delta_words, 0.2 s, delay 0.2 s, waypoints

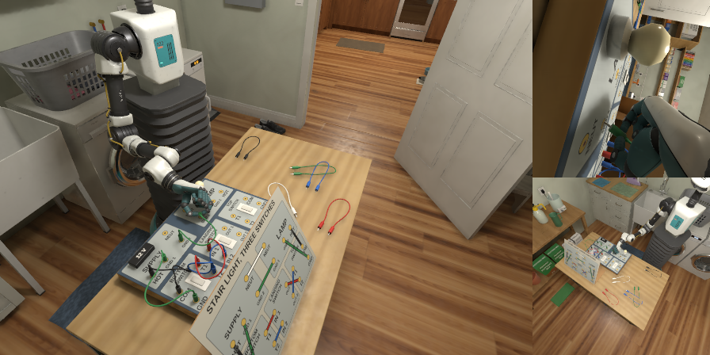R -197 760 634, 32 47 -83, 94 -4 34, 1, tips 19 36 106, 19 57 107, 6 45 63, -10 43 56, -22 41 51. Base. Camera 830, 2 67 74, 100 -3 0

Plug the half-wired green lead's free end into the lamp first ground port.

R up 2 tipaway 0 close 1t501511495i503487491m500499501r500499501l500500500 B500500500
